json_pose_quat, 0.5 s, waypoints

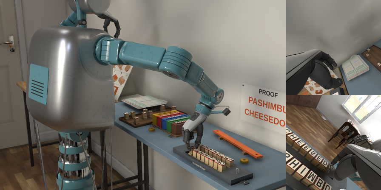R 245 -501 48, 0 0 -100, -98 20 0, 5, tips 16 32 124, 16 59 125, 6 45 62. L 411 250 429, 0 0 -100, -100 0 0, 39, tips 15 -19 124, 24 -74 125, 6 -74 125. Base. Camera -729 -1403 589, 61 75 -24, 77 -64 -3
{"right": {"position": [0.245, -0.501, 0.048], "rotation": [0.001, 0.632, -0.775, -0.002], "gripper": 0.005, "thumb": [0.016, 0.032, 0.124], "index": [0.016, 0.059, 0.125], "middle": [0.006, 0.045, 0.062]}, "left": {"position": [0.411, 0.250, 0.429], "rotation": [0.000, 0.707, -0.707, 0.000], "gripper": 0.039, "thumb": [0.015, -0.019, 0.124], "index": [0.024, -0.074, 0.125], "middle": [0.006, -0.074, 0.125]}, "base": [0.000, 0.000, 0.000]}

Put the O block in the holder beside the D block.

{"right": {"position": [0.246, -0.501, 0.043], "rotation": [0.009, 0.632, -0.775, -0.011], "gripper": 0.003, "thumb": [0.016, 0.031, 0.124], "index": [0.016, 0.060, 0.125]}, "left": {"position": [0.412, 0.250, 0.429], "index": [0.024, -0.073, 0.126]}}
